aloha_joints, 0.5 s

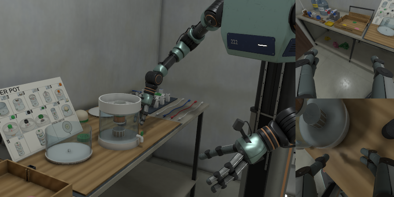R joints -41 59 102 54 -33 119, 325 -458 74, 38 11 -92, -27 -94 -22, 77, tips 0 -48 145, 12 47 147, -12 46 147. L joints -4 33 101 64 -45 51, 565 294 232, 71 -44 -55, -54 -84 -2, 126, tips 0 75 145, 12 -74 147, -12 -74 147. Torso joints 839. Base. Camera 1075 787 597, -52 -81 -27, -85 52 5
[-0.071, 0.583, 1.762, 1.121, -0.790, 0.892, 1.00, 0.000, 0.075, 0.145, 0.012, -0.074, 0.147, -0.012, -0.074, 0.147, -0.713, 1.032, 1.777, 0.944, -0.571, 2.077, 0.61, 0.000, -0.048, 0.145, 0.012, 0.047, 0.147, -0.012, 0.046, 0.147, 0.839, 0.000, 0.000, 0.000]

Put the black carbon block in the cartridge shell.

[-0.072, 0.584, 1.763, 1.121, -0.789, 0.893, 1.00, 0.000, 0.075, 0.145, 0.012, -0.074, 0.147, -0.012, -0.074, 0.147, -0.611, 1.079, 1.642, 0.755, -0.685, 2.463, 0.61, 0.000, -0.048, 0.145, 0.012, 0.047, 0.147, -0.012, 0.047, 0.146, 0.839, 0.000, 0.000, 0.000]
